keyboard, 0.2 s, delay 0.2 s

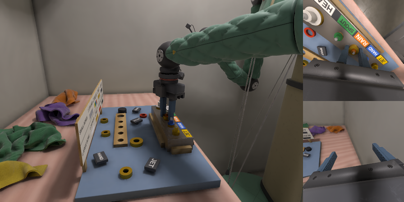R 115 23 1062, -91 37 18, 5 -34 94, 110. L 59 239 573, 0 100 0, 64 0 -77, 29. Camera 322, 0 31 95, 100 -1 0

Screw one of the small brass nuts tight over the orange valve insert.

L> s1 e24 x6
